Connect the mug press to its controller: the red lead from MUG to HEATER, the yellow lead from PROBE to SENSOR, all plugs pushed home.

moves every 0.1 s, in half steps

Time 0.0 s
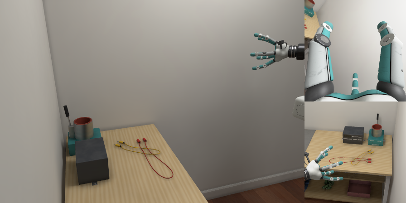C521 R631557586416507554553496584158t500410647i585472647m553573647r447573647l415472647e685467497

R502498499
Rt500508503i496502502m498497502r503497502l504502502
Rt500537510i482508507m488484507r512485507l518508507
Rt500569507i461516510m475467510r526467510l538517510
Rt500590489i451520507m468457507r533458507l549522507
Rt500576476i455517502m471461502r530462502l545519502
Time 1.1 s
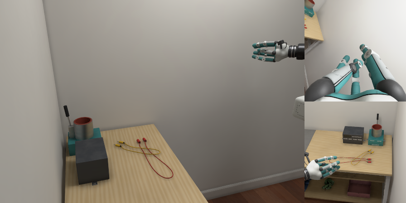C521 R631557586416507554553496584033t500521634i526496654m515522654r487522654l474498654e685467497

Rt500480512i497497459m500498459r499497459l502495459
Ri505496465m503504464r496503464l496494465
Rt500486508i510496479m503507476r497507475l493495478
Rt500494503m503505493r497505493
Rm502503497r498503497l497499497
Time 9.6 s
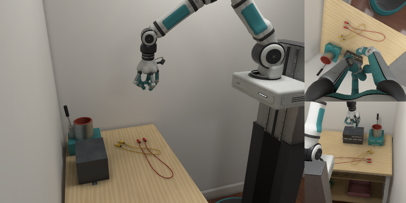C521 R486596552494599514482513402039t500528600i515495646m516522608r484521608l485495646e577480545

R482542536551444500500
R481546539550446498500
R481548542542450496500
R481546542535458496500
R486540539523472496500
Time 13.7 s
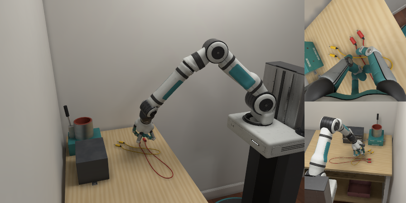C521 R478670567482586548529551419039t500528600i515495646m516522608r484521608l485495646e565548542

R501510502
hold
hold
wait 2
E498500
E485500
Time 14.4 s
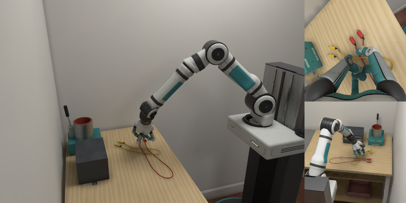C521 R478671567482586548529551419039t500528600i515495646m516522608r484521608l485495646e565550542

E460500
E429499
E398499
E372499
E355498
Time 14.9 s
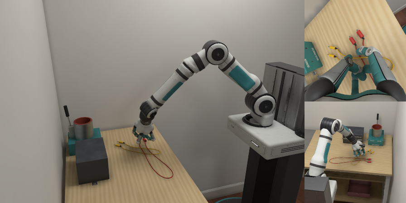C521 R478671567482586548529551419039t500528600i515495646m516522608r484521608l485495646e565550542

E348498
E351498
E364499
E386499
E416499
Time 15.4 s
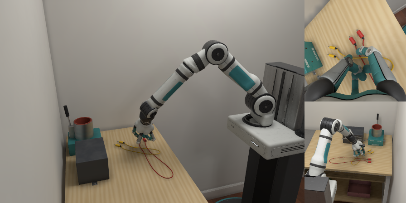C521 R478671567482586548529551419039t500528600i515495646m516522608r484521608l485495646e565550542

E451500
hold
hold
hold
hold
hold
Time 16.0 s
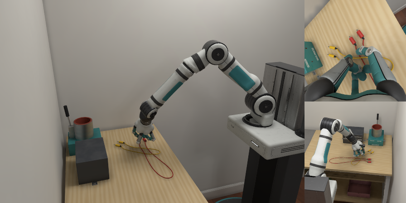C521 R478671567482586548529551419039t500528600i515495646m516522608r484521608l485495646e565550542

hold
R500508506501498502500
R500518513499496503500
R498530520497494505500
R496538525497492509500
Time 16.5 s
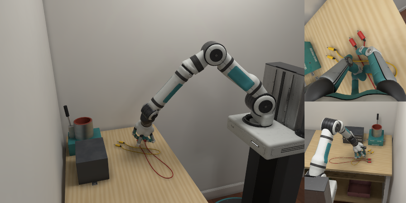C521 R477677570478586547531551420039t500528600i515495646m516522608r484521608l485495646e564551543

R494542525497492509500
R495540523497492509500
R499532515
R501520508499498503500
R499512504
